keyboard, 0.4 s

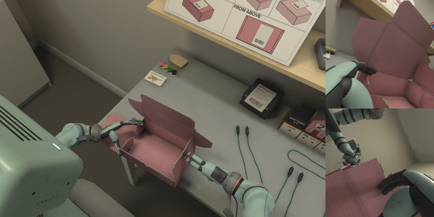R 105 751 291, -42 68 61, -69 -67 27, 64, tips 12 1 104, 18 78 105, 3 77 105. L -102 790 392, 82 23 -52, -56 19 -81, 81, tips 13 24 95, 18 -99 98, 8 -104 97. Base. Camera 1653, 0 83 55, 100 0 0

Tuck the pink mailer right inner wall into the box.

R> a23 f25 w20 i2 q1 l4 x6 thumb 0 5 0 index 0 -5 0 middle 0 -2 0 L> a1 f1 s2 k1 j1
